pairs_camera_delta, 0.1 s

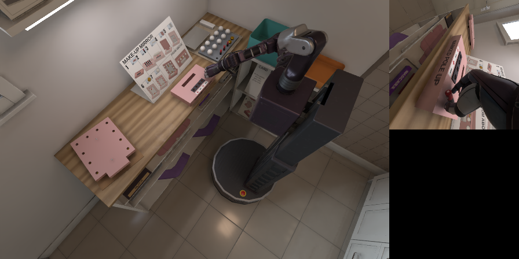R 84 -339 1229, -31 -14 94, -84 51 -21, 12, tips 13 22 104, 13 57 105, 5 36 62, -8 33 55, -18 33 49. Base. Camera 1817, -4 -43 -90

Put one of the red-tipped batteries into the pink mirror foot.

position x=-3 y=-4 z=+2 rotation rx=-8.7 ry=+4.8 rz=-2.0 grip=-1 thumb thumb_x=+0 thumb_y=+0 thumb_z=+0 index index_x=-1 index_y=+0 index_z=+0 middle middle_x=+0 middle_y=+0 middle_z=-1 ring ring_x=+0 ring_y=+0 ring_z=-1 little little_x=+0 little_y=+0 little_z=+0 | base forward=+0 left=+0 turn_left=+0.0
